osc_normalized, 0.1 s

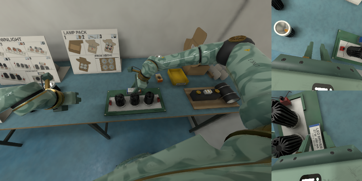R 514 -130 36, 12 45 -89, 97 -26 0, 44. L 484 178 120, 50 -10 -86, -20 -98 0, 24. Base. Camera 164 -25 501, 58 -20 -79, -33 -94 0

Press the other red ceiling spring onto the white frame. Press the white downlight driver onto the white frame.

[0.000, 0.003, 0.019, 0.000, 0.000, 0.000, 0.20, 0.000, 0.000, 0.000, 0.000, 0.000, 0.000, 0.56, 0.000, 0.000, 0.000]
